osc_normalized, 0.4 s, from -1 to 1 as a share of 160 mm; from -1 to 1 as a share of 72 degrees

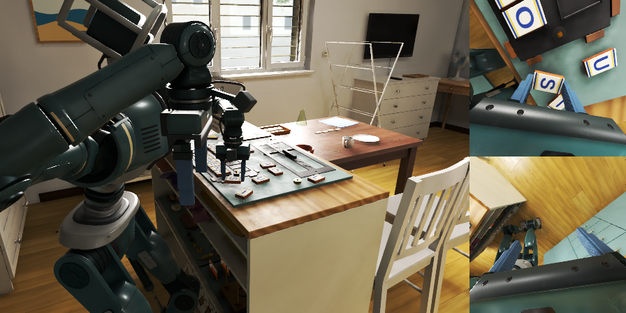R 301 -361 297, 0 0 -100, 0 -100 0, 110. L 318 200 48, 0 0 -100, 100 -7 0, 55. Base. Camera 403 -843 522, -7 93 -36, 100 7 0

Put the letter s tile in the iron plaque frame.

[0.000, 0.000, 0.000, 0.000, 0.000, 0.000, -1.00, -0.048, 0.587, 0.122, 0.002, 0.007, 0.221, 0.10, 0.000, 0.000, 0.000]
